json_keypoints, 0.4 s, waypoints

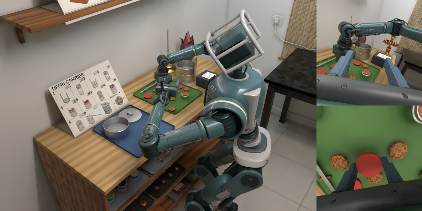R 482 -343 50, 0 0 -100, -90 43 0, 53. L 371 -137 248, 3 -100 0, -100 -3 1, 68. Base. Camera -1 1194 1050, 26 -78 -57, -95 -30 -3
{"right": {"points": [482.1, -342.7, 170.2, 515.2, -358.7, 50.3, 449.5, -327.3, 50.1]}, "left": {"points": [367.3, -16.9, 247.8, 326.7, -138.1, 248.4, 414.5, -135.6, 247.6]}, "base": [0.0, 0.0, 0.000]}

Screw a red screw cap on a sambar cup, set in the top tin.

{"right": {"points": [458.7, -334.3, 233.6, 490.2, -334.7, 113.6, 427.2, -334.2, 113.6]}, "left": {"points": [366.7, -15.9, 248.2, 326.1, -137.0, 248.9, 413.9, -134.6, 248.1]}, "base": [-0.4, -0.1, 0.000]}
